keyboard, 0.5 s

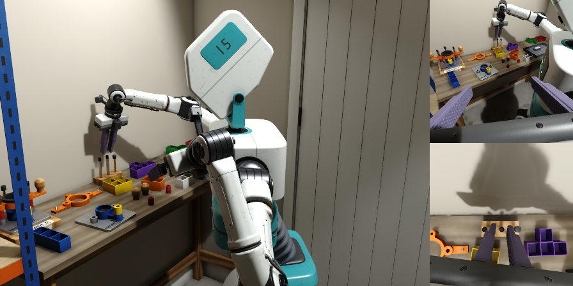R -443 536 1720, -26 94 23, 67 0 75, 23. L -92 367 1035, -36 46 81, 86 -16 47, 128. Base. Camera 1515, 0 28 96, 100 0 0

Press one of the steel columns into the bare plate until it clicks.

R> f22 w1
